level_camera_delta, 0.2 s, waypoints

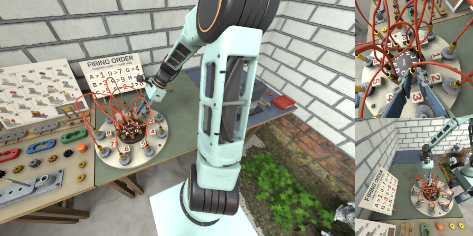R -188 481 443, -57 79 -23, -38 0 93, 16. Base. Camera 587, 0 76 65, 100 0 0

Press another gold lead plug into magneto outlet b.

R500500500500500500484
